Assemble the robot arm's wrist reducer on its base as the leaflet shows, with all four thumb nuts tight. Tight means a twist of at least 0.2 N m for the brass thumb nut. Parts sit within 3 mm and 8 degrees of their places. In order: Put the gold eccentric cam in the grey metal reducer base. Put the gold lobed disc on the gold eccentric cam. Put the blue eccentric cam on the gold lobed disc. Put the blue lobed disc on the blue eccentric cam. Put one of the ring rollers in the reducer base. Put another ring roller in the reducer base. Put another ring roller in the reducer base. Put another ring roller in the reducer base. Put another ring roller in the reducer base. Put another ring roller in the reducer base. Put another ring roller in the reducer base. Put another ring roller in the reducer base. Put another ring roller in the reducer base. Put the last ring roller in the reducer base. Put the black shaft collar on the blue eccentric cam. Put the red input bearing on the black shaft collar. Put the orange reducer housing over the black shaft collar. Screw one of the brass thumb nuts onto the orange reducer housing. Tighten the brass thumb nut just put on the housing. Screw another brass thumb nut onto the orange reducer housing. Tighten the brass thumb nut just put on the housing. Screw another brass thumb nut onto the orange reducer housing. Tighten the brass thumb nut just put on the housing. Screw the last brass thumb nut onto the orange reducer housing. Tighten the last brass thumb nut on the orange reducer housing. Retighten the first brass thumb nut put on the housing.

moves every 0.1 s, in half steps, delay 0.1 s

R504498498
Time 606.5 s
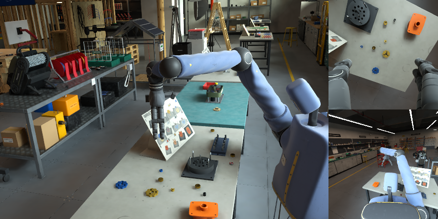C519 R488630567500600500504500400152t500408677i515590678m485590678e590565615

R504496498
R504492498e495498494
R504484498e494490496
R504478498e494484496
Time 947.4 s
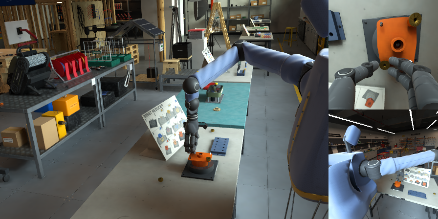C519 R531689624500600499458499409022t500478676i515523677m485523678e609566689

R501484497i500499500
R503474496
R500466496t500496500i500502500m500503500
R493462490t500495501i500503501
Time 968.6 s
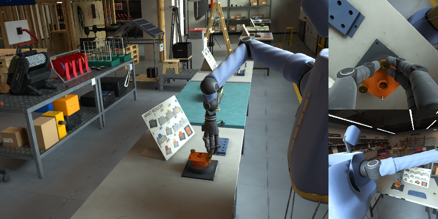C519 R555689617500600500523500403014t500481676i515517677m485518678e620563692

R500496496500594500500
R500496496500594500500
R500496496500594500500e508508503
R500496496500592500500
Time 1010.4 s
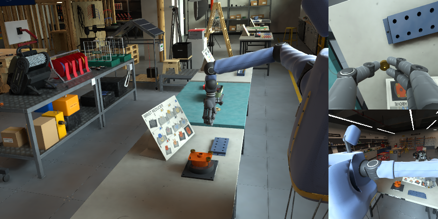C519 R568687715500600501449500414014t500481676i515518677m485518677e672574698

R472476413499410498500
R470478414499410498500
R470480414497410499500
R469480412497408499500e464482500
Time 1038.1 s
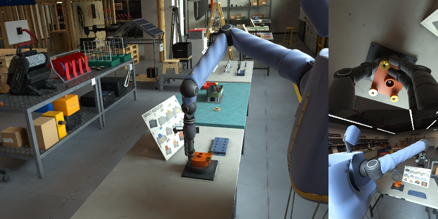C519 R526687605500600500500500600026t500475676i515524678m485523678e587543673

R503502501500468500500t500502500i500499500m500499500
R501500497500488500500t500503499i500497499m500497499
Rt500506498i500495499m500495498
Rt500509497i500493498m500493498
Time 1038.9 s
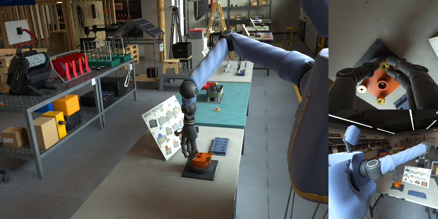C519 R526689605500600499464501593016t500480676i515517677m485520677e589550676

R501496497500522500500
R501496497500550500500
R499498498501572502500t500506498i500498499m500493499
R499498498501586502500t500507498i500497499
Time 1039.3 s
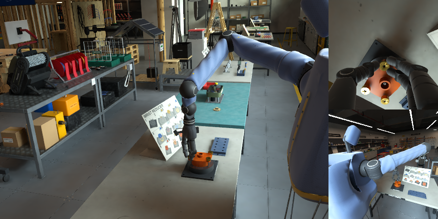C519 R526689605500600499475501597016t500480676i515517677m485520677e590551677

R501496497500592500500t500508497i500496499m500492498e505516506
R499496498500594500500m500491497
R499498498500594500500t500509497i500495498
R501498497500594500500e502518504
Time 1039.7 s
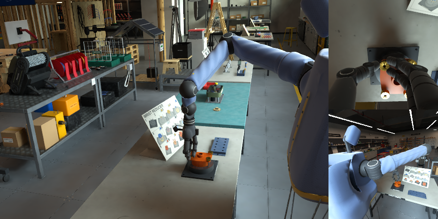C519 R526688606500600500545500589015t500480676i515517677m485519678e590555678

R501496497500594500500
R501496497500594500500
R501498497500594500500e504516504
R501496497500592500500
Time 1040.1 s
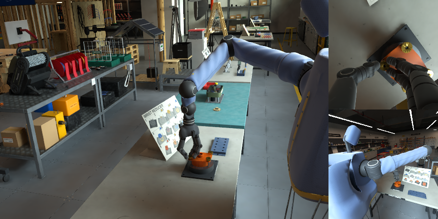C519 R526689606500600499592500538015t500480676i515517677m485519678e591558679

R501496497500596500500
R501496497500594500500e504516504
R501496497500592500500
R500496496500594500500e504514504
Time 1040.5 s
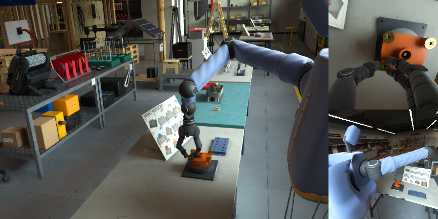C519 R526689607500600499595500470015t500481676i515517677m485519678e592561680

R501496497500594500500
R500496496500594500500e504514503
R500496496500594500500
R500496496500594500500
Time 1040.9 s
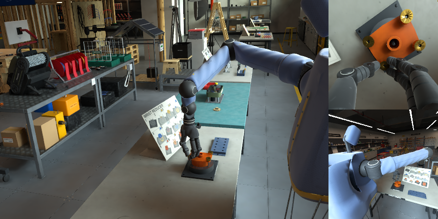C519 R526689607500600500554499416015t500481676i515517677m485518678e593563681

R500496496500594500500e504512503
R500496496500596500500
R500496496501594502500
R500496496501594502500e507512505
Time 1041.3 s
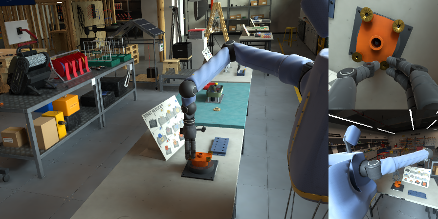C519 R526689607501600500487500401014t500480676i515517677m485518678e594566682

R500496496500594500500
R500496496500594500500
R500496496500596500500e508512507
R500496496499594503500
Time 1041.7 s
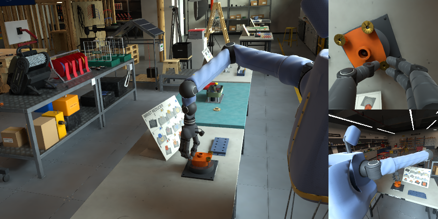C519 R527689607501600500426501432014t500480676i515517677m485518678e594569682

R500496496501594502500e507510505
R500496496500592500500
R497496495500584500500e496484497
R498496496501572502500t500508497i500496499m500494498e496474496
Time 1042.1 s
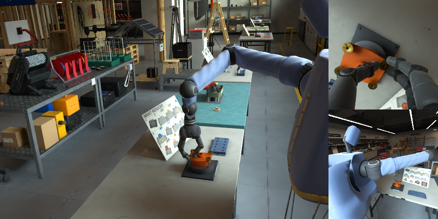C519 R527689606501600500400501496014t500480676i515517677m485518678e594571682

R498496496501546502500t500503499i500498500m500498500
R499496498500520500500t500499500i500501500m500501500
R499496498498506501500t500498500i500502500m500502500
Rt500498500i500504500m500503500
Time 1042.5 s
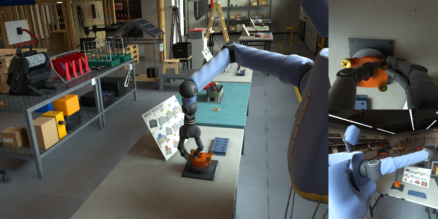C519 R527688606501600500405501532016t500479677i515517677m485518678e593567682

Rt500498500i500504500m500504500
hold
R503498496502498499500
R503496496502478499500
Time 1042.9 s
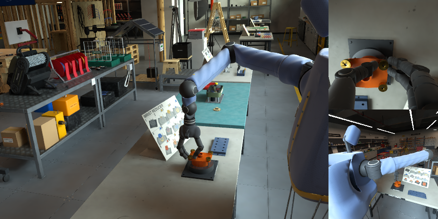C519 R526688606500600499405500532023t500476677i515521677m485522678e594567682

R502492499500452500500i500501501m500501500e505490502
R502488499500430500500t500499500i500502501e505486502
R502488499500416500500m500501500e505488502
R502490499500410500500e502488499
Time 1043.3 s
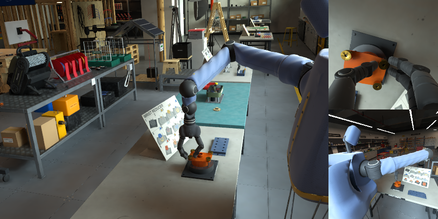C519 R527688606500600500400500501024t500476677i515522678m485523678e594565682

R502494499500406500500i500501500e502490499
R499496498500406500500
R499498498500408500500
R499496498500408500500e498488496
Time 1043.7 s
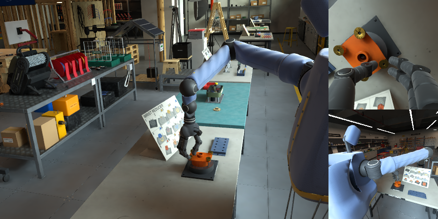C519 R527687606500600500422500438026t500475677i515523678m485523678e594563681

R499496498501408502500
R499496498501408502500
R501498497502408499500e496492497
R499498498502408499500
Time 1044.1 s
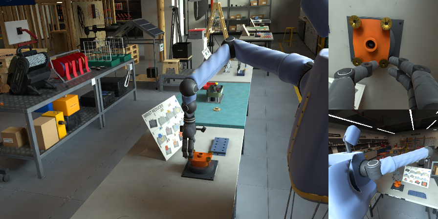C519 R526686607500600500479499402026t500475677i515523678m485523678e594560681

R498496496500408500500e498488496
R501496497500408500500
R501496497500406500500e498488496
R501498497500408500500
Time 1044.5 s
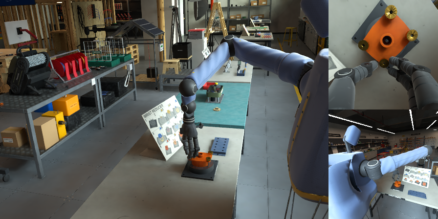C519 R526686607500600500546500411026t500475677i515523678m485523678e592557680

R498496496500406500500
R500496496500408500500e498488496
R500496496500410500500
R502498495501408502500
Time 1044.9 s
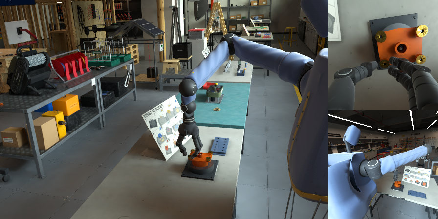C519 R525686606500600499592499461026t500475677i515523678m485523678e591554679

R502498495501406502500e497488495
R503496496500406500500
R502496495500408500500
R503498496500408500500e498490496
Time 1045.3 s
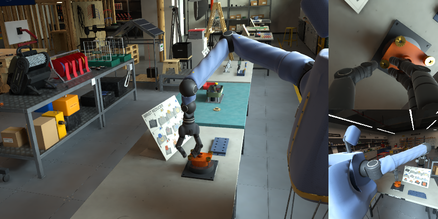C519 R525686606500600500596500529026t500475677i515523678m485523678e590551677

R503498496502408499500
R503496496500408500500
R504496496500408500500e501488497
R504498498500408500500
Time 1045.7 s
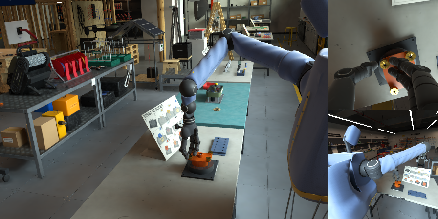C519 R526687606500600500556500583026t500475677i515523678m485523678e589549676

R503498496500408500500e497486495
R503502496500408500500
R503502496500410500500
R504506498500418500500e504522507
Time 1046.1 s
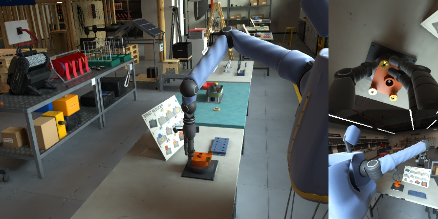C519 R526687605500600500498500600026t500475677i515523678m485523678e588545674

R504506498500430500500t500503500i500497500m500497500e505528511
R502504499500454500500t500511500i500490500m500489500
R502498499500480500500t500503499i500498499m500498499
R503498496500494500500t500506497i500495498m500495498
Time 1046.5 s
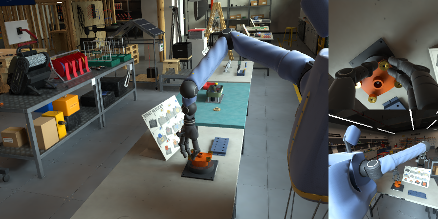C519 R526688606500600500443500582020t500478677i515521678m485520678e588548675

Rt500509496i500495498m500494497
hold
Rm500493498
R501496497500502500500t500506498i500497499m500494498
R499496498500522500500t500505498i500498499m500495499
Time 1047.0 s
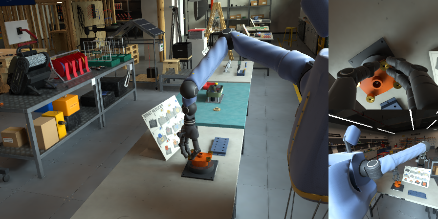C519 R526689605500600500441501581014t500481676i515517677m485519677e589548675

R499496498501548502500
R499496498501570502500t500506498i500497499
R498496496500582500500t500507498m500495498
R498496496500588500500t500508498i500496499m500494498e502514504
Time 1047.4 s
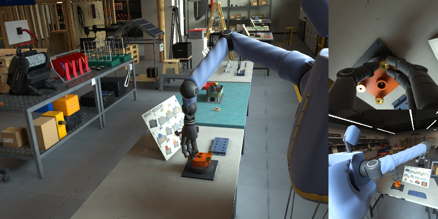C519 R526689606500600500461500592015t500480676i515516677m485518678e589550676

R499496498500592500500t500508497
R499496498500592500500t500509497i500495498m500492498
R499498498500590500500i500494498e506516508
R499496498500590500500
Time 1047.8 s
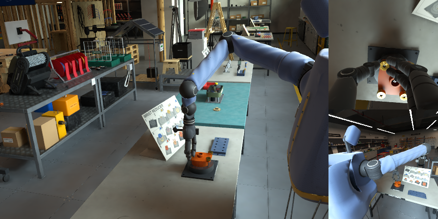C519 R526688606500600500526500597014t500481676i515516677m485519678e590553678

R499496498500592500500
R501498497500592500500e505516506
R501498497502590499500
R501496497502590499500
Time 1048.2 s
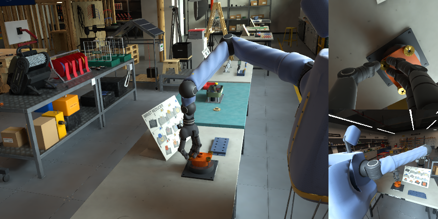C519 R525688606500600499585500552014t500482676i515517677m485519678e591556679

R501496497501592502500e509518509
R501498497501590502500
R501496497500590500500
R501496497500592500500e504514504
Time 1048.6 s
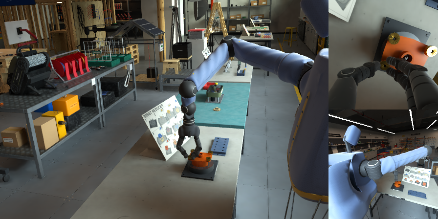C519 R526688606500600500599500487014t500482676i515517677m485519678e591559679

R501498497500590500500
R501496497500590500500
R501496497501590502500e508514507
R500496496501592502500
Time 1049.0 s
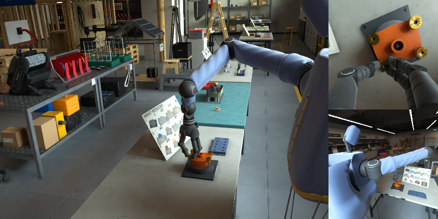C519 R526688607501600500569499428013t500481676i515517677m485518678e592562681

R500496496500590500500e508512507
R500498496500590500500
R500496496500590500500e508514507
R500496496499592503500
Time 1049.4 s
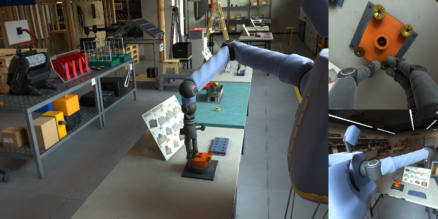C519 R526689607500600500509500400013t500481676i515516677m485518678e593564681

R500496496501592502500e508512507
R500496496500592500500
R500498496500590500500e504498503
R500498496500582500500e499478498
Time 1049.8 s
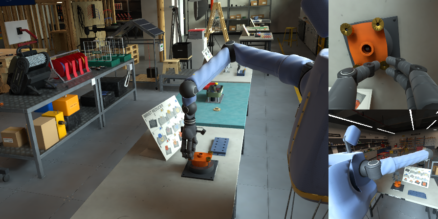C519 R527688607500600500445500417013t500481677i515516677m485518678e594567682

R498496496501570502500t500507497m500494497
R498496496501546502500t500503499i500498499m500498499e504498503
R501498497498522501500t500501500i500501500m500501500
R499498498t500499500i500503501m500502501
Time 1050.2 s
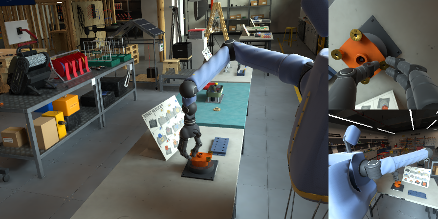C519 R527688606500600500412500453014t500479677i515515677m485518678e593564681

Rt500498499i500504500m500503500
Rt500497499i500505500m500504500
Ri500505500m500504500
Rt500498500
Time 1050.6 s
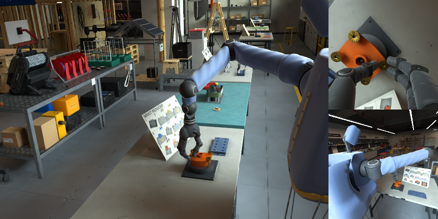C519 R526688606500600499410500456021t500476676i515519677m485520678e593564681

R504494498502480499500
R503492501501456502500m500501500
R500494500501438502500i500501501e505490502
R500496500500426500500i500501501
